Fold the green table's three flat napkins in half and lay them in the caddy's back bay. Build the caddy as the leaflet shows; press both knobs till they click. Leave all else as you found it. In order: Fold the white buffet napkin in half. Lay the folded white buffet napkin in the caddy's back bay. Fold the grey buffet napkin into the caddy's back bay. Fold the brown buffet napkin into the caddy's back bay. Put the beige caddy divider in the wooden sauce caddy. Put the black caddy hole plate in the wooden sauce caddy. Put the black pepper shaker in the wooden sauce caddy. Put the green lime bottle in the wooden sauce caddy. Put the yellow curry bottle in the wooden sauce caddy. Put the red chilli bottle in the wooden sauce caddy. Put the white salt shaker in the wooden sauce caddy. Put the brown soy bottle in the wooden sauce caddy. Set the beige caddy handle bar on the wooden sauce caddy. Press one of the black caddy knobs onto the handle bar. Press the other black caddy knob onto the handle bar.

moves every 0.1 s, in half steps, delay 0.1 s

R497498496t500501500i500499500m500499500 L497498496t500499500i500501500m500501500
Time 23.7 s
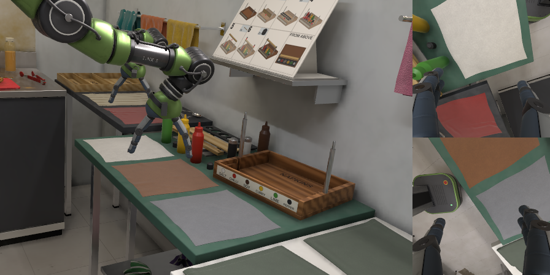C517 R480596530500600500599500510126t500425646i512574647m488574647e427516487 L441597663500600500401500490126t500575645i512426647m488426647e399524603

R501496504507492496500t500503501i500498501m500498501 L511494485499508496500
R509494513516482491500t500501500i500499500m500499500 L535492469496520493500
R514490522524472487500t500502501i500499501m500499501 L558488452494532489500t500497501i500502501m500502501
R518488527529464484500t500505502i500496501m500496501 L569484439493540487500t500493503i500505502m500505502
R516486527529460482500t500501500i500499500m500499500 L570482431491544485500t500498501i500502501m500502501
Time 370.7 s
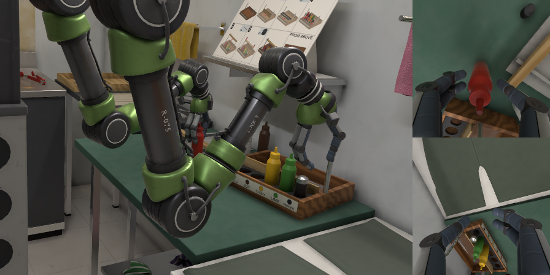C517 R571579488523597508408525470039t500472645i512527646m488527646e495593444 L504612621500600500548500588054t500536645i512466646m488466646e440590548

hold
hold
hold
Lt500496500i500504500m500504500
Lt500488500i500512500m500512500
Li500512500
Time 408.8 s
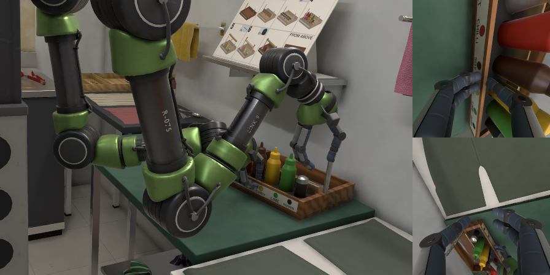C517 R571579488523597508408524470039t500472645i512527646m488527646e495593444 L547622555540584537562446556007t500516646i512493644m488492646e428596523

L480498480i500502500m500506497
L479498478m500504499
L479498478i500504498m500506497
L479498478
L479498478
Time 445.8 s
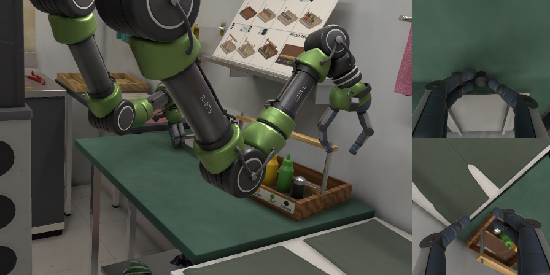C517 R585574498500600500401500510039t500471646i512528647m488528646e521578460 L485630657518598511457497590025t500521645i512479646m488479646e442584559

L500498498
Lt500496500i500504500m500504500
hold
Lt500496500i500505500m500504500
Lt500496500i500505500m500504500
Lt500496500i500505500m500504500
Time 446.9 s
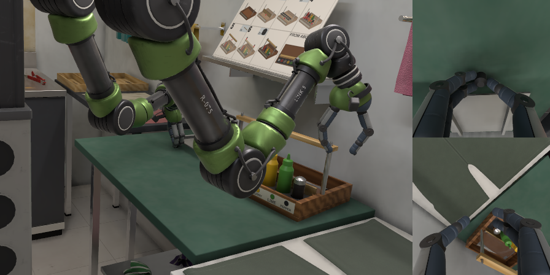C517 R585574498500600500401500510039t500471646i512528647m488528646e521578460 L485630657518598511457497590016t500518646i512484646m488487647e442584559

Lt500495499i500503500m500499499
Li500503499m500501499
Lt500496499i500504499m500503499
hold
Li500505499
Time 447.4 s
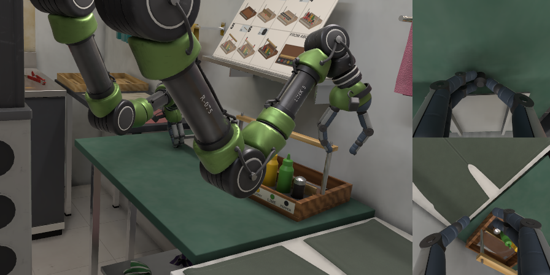C517 R585574498500600500401500510039t500471646i512528647m488528646e521578460 L485630657518598511457497590014t500516645i512484647m488486646e442584559

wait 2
L500494498t500495498
L500488498
L500476498i500505498
L499464496m500503499
L501440494i500506498
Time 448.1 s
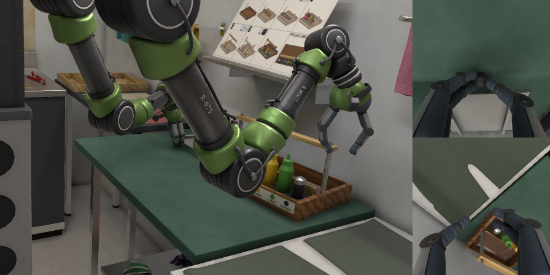C517 R585574498500600500401500510039t500471646i512528647m488528646e521578460 L485629657518598511457497590014t500516645i512484647m488486646e442584559

L504420489
L514406479
L522404465
L531408451t500494498m500504499
L537414440
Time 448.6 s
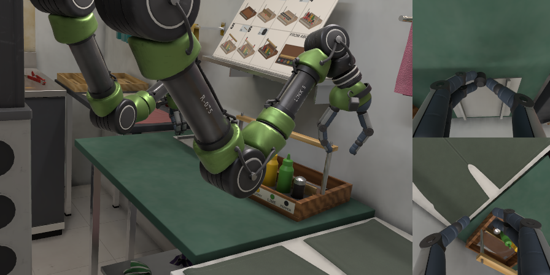C517 R585574498500600500401500510039t500471646i512528647m488528646e521578460 L486615655518598512457497590014t500516645i512484647m488486646e443583559

L542420435
L543426430t500495498
L547430427
L548432425
L548432425
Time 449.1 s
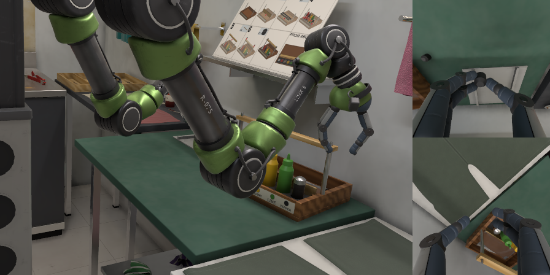C517 R585574498500600500401500510039t500471646i512528647m488528646e521578460 L494600643518598512457497590013t500516645i512484647m488487646e447584556

L551432427
L551434429
L555436428
L557436427
L559438427
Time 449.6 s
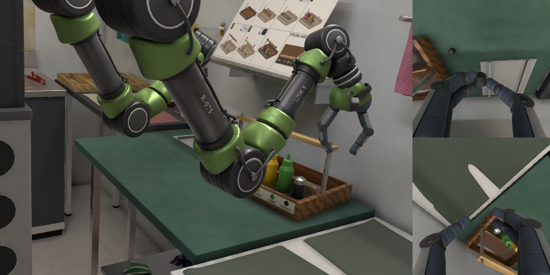C517 R585574498500600500401500510039t500471646i512528647m488528646e521578460 L504588630518598512457497590013t500516645i512484647m488487646e453582554

L563444428i500507498
L565450428
L571460427
L573470426
L580480431
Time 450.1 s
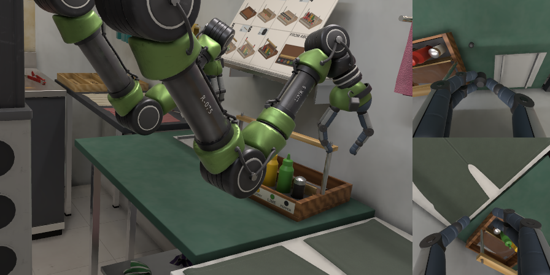C517 R585574498500600500401500510039t500471646i512528647m488528646e521578460 L516578616518598512457497590013t500516645i512485647m488487646e462579552

L583490437
L583498447
L575502455
L558506466
L542506475
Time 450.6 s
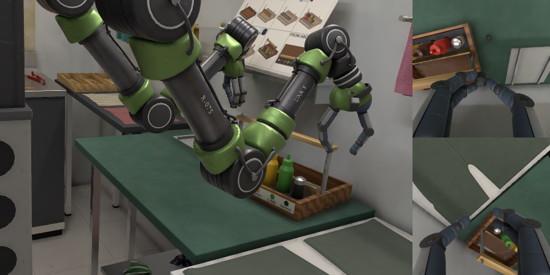C517 R585574498500600500401500510039t500471646i512528647m488528646e520578460 L532576605518598512457497590013t500516645i512485647m488487646e471575547

L523504483
hold
L503500495
hold
hold
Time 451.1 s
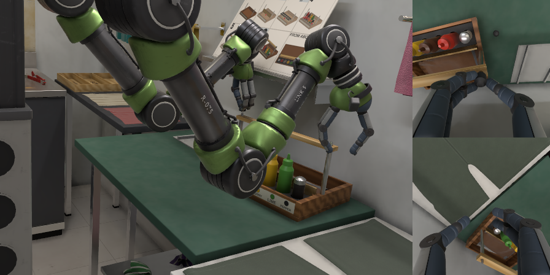C517 R585574498500600500401500510039t500471646i512528647m488528646e520578460 L537577601518598511457497590013t500516645i512485647m488487646e474574546

hold
L498498498
hold
L496498499
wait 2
L498500500
L498502500
L498502502
L498504500
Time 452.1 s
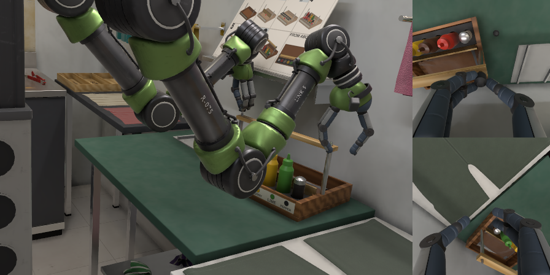C517 R585574498500600500401500510039t500471646i512528647m488528646e520578460 L537577602518598511457497590013t500516645i512485647m488487646e473574546

L498504500
L498506500
L498506500
L498506498
L498506498
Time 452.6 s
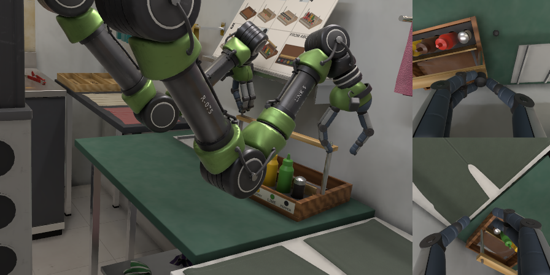C517 R585574498500600500401500510039t500471646i512528647m488528646e520578460 L537578602518598511457497590013t500516645i512485647m488487646e473575546

L498506498
L498506498
L498508498
L498508498
L498508498
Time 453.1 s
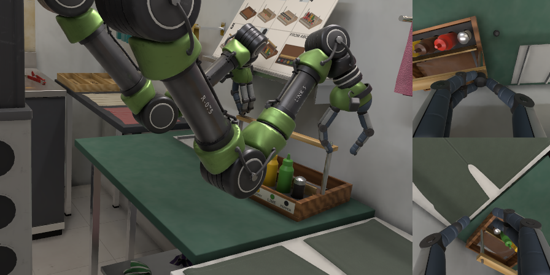C517 R585574498500600500401500510039t500471646i512528647m488528646e520578459 L537580602518598511457497590013t500516645i512485647m488487646e472575546

L498506498
L498504498
L498504498
hold
L498498498
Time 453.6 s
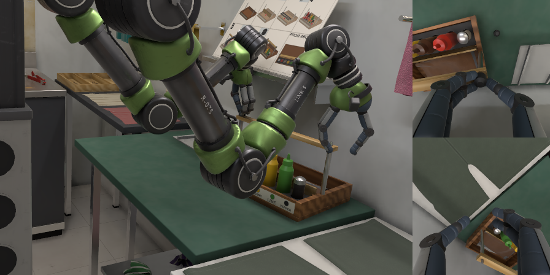C517 R585574498500600500401500510039t500471646i512528647m488528646e520578459 L537581602518598512457497590013t500516645i512485647m488487646e472576545

hold
hold
hold
hold
hold
Lt500495499i500508497m500503499
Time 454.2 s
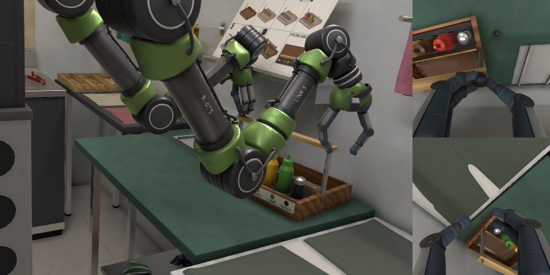C517 R585574498500600500401500510039t500471646i512528647m488528646e520578460 L537581602518598511457497590013t500516645i512485647m488487646e472576545

Lt500489496i500513495m500508497
Lt500481492i500518492m500514494
Lt500479490i500519491m500515493
Li500520491
L498500498m500514494
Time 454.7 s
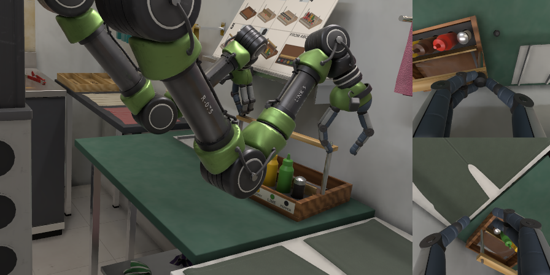C517 R585574498500600500401500510039t500471646i512528647m488528646e520578460 L537581602518598511457497590011t500515645i512486646m488488646e472576545

Lt500480491
L498502498
L498504498
hold
L498506498
L498508498
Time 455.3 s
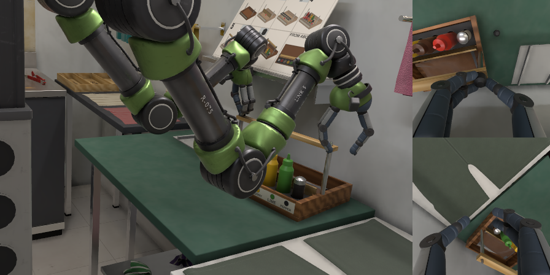C517 R585574498500600500401500510039t500471646i512528647m488528646e520578460 L537581602518598512457497590011t500515645i512486646m488489646e472576545

hold
L498510498
hold
L498512498
hold
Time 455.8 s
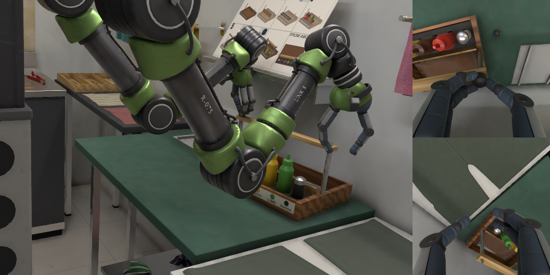C517 R585574498500600500401500510039t500471646i512528647m488528646e520578459 L537581602518598512457497590011t500515644i512486646m488489645e472576545

L498512498
hold
hold
L498512498
L498514498
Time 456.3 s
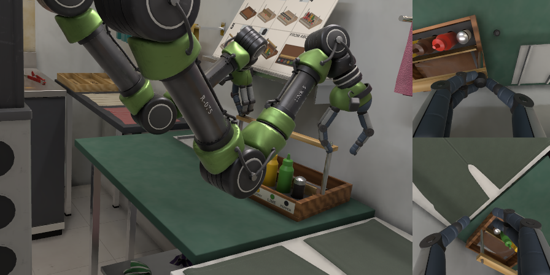C517 R585574498500600500401500510039t500471646i512528647m488528646e520578460 L537581602518598512457497590011t500515644i512486646m488489645e472576545

hold
L498516500
L498518500
Li500520490m500512495
L498520498
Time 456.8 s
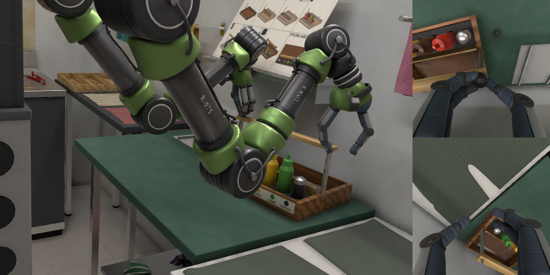C517 R585574498500600500401500510039t500471646i512528647m488528646e521578460 L537582602518598512457497590011t500515645i512486645m488489645e472576545

hold
L498522498t500479490i500517495m500515494
hold
L496524499
L498526498
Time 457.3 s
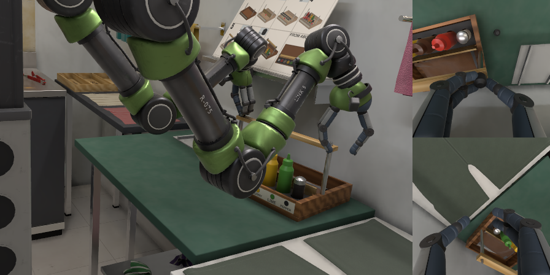C517 R585574498500600500401500510039t500471646i512528647m488528646e521578460 L537582602519598512457497590011t500515644i512486645m488489645e472576545

hold
L498528498
hold
hold
L498500500
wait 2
Li500518493
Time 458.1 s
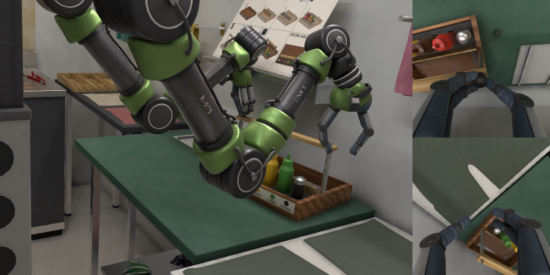C517 R585574498500600500401500510039t500471646i512528647m488528646e521578460 L537582602518598511457497590011t500515644i512485646m488489645e472576545

hold
hold
L497502496
L497500496
L497498496
L497496496
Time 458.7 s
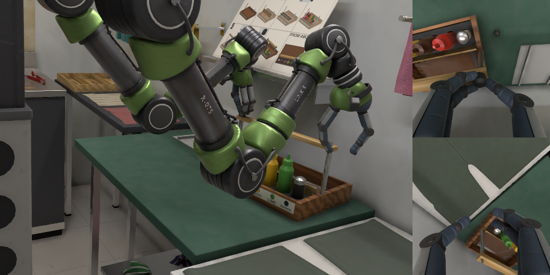C517 R585574498500600500401500510039t500471646i512528647m488528646e521578460 L537581602518598511457497590011t500515644i512485646m488489646e472576545

L497494496
hold
hold
L497494496
hold
hold
hold
L498498498
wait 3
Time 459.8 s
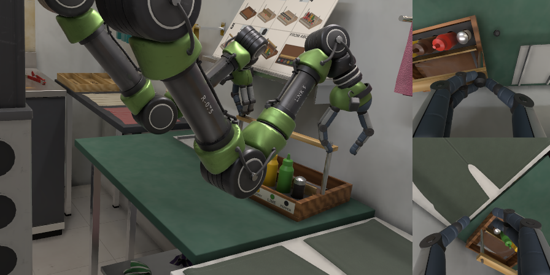C517 R585574498500600500401500510039t500471646i512528647m488528646e520578460 L537581602518598511457497590011t500515644i512485646m488488646e472576545

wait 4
Lt500485494i500514495m500511495
Lt500496499i500504499m500503499
Lt500501500i500499500m500499500
Lt500502500i500498500m500498500
Lt500503500i500497500m500497500
Lt500504500i500496500m500495500
Lt500507500i500492500m500489500
Li500495500m500490500
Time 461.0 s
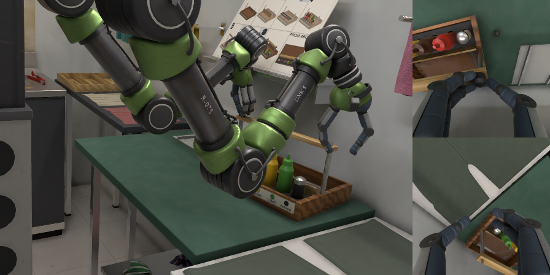C517 R585574498500600500401500510039t500471646i512528647m488528646e520578460 L537581602518598511457497590019t500519645i512482646m488484646e472576545

Lm500494500
hold
L497496496t500503500i500497500m500498500
L490480492
L475468487500502502500m500498500
L448468484500510502500
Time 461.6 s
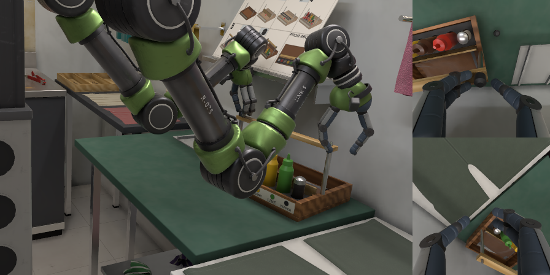C517 R585574498500600500401500510039t500471646i512528647m488528646e520578460 L537581602518598511457497590035t500526645i512475646m488475646e472576545

L424480487499520504500
L411496495499532506500
L411508505500542510500
L427520512500546510500
L442534516500550512500
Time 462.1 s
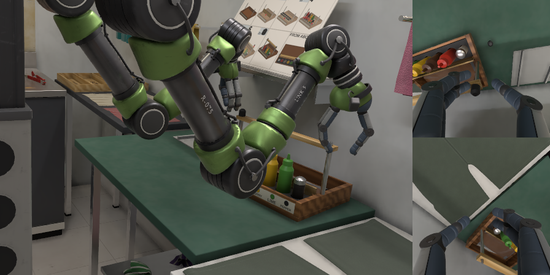C517 R585574498500600500401500510039t500471646i512528647m488528646e520578460 L525577600517598509470496595036t500527645i512474646m488474646e465580544

L456550517498550511500
L466562515500550510500
L472574514500550510500
L480578510500550510500
L485578509500550510500
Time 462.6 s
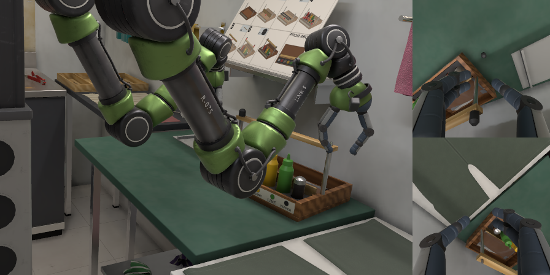C517 R585574498500600500401500510039t500471646i512528647m488528646e521578460 L516587603511599504503496600037t500527645i512474646m488474646e455586543

L493576507500550510500
L500572508500550510500
L504568509500550510500
L510572510500548510500
L513576512500546508500
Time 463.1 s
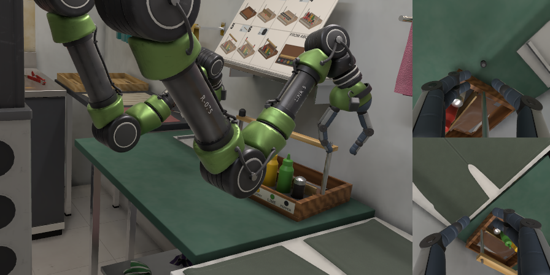C517 R585574498500600500401500510039t500471646i512528647m488528646e521578460 L514602605504600501536498593037t500527645i512474646m488474646e448589540

L512578510499534506500
L509574506501522504500
L507562503
L504546501
L502528500500502498500
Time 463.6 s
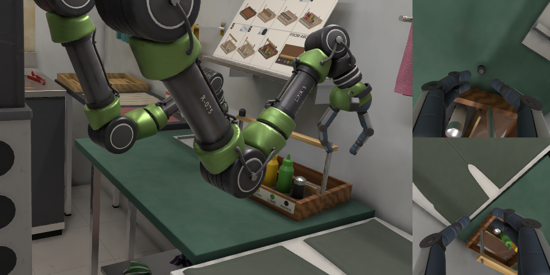C517 R585574498500600500401500510039t500471646i512528647m488528646e521578460 L517616607499600500555500583037t500527645i512474646m488474646e446590539

hold
hold
hold
hold
L500508498
L500520500502500500500t500497500i500502500m500503500
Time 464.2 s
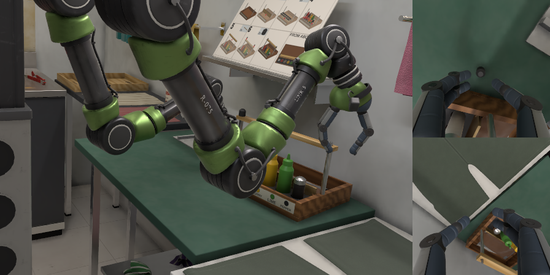C517 R585574498500600500401500510039t500471646i512528647m488528646e521578460 L517620608500600500556500583037t500527645i512474646m488474646e445591539

L500534500t500498500
L500540500t500498500
L500540498t500498500i500502500m500502500
L500536498
L500528498i500502500m500502500
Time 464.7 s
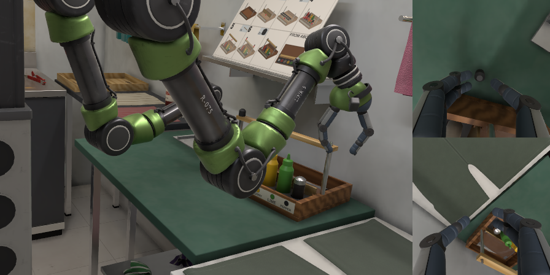C517 R585574498500600500401500510039t500471646i512528647m488528646e521578460 L517626608500600500556500583032t500525645i512476646m488476646e444591538

L498522498t500498500m500502500
Li500502500
L498508498t500498500m500502500
Lt500500501m500501500
Lt500498500i500502500m500502500
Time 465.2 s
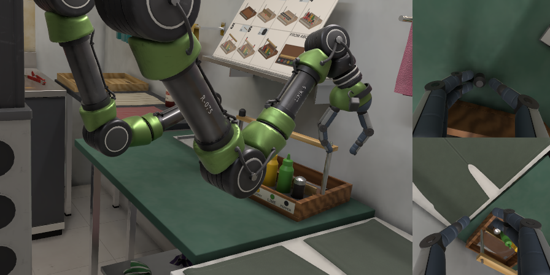C517 R585574498500600500401500510039t500471646i512528647m488528646e521578460 L517630608500600500556500583026t500522645i512478646m488479646e443592537

Lt500501500i500500501m500499500
Lt500495500i500504500m500504500
Li500505500m500504500
Li500505500
Lt500495500i500505500m500505500
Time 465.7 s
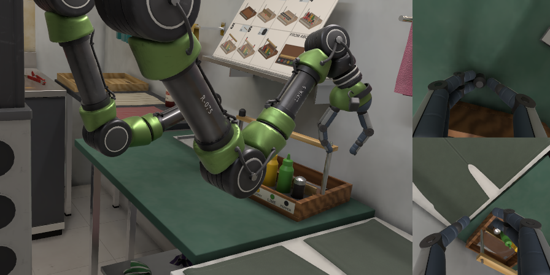C517 R585574498500600500401500510039t500471646i512528647m488528646e521578460 L517630608500600500556500583020t500519645i512482646m488482646e443592537

Lt500495500i500505500
Lt500501500i500501500m500502500
Lt500497499i500503499m500502499
Lt500493497i500506498m500505498
Lt500489496i500507497m500506498
Li500507497m500506498
Li500508497m500507497
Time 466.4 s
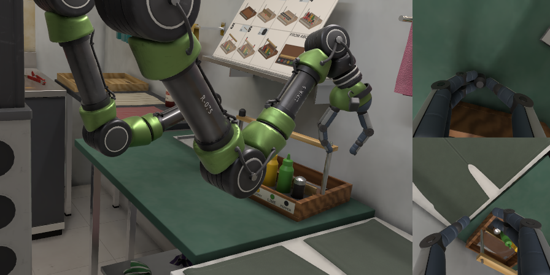C517 R585574498500600500401500510039t500471646i512528647m488528646e521578460 L517630608500600500556500583014t500515645i512485647m488485646e443592537

hold
hold
Lm500507498
hold
hold
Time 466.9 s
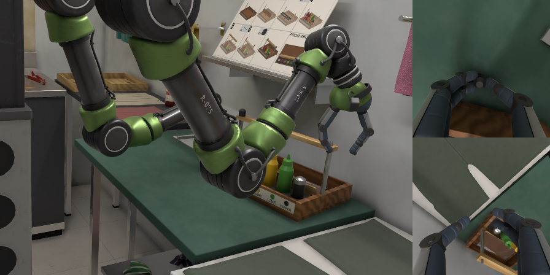C517 R585574498500600500401500510039t500471646i512528647m488528646e521578460 L517630608500600500556500583013t500515645i512485647m488485646e443592537

L500494498
L500488498
L500476498
L500462498
L497436496
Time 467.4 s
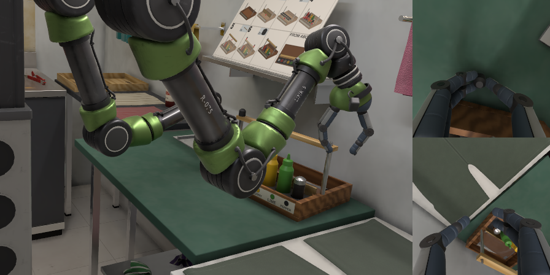C517 R585574498500600500401500510039t500471646i512528647m488528646e521578460 L517629608500600500556500583013t500515645i512485647m488485646e443592537

L495410495
L489392488
L482386479
L475386468
L474388462
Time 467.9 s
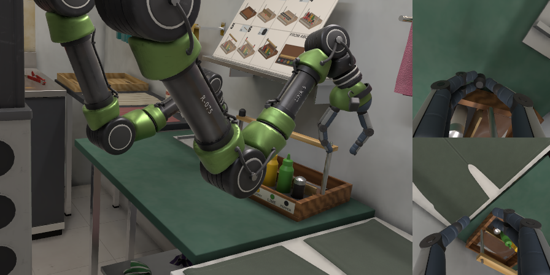C517 R585574498500600500401500510039t500471646i512528647m488528646e521578460 L516614607500600501556499583013t500515645i512485647m488485646e445591539

R499500496 L485390456
R498500492 L498392451
R500500488 L519402441498502502500
R500498482 L535414428498504502500
R502498477 L547428417498506502500
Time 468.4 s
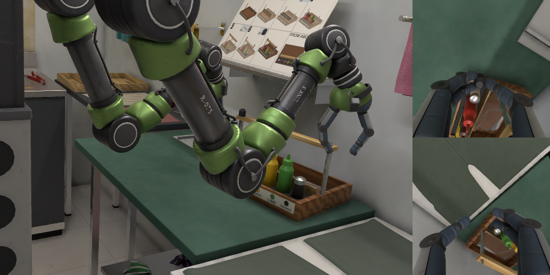C517 R585574498500600500401500510039t500471646i512528647m488528646e520578459 L514593599500600501556499583013t500515645i512485647m488485646e450589540

R501498473 L553438410500508500500
R500500469 L557450405500510500500
R502498467 L558458403500510500500
R501498465 L562466402498512500500
R501498465 L566472403498514500500
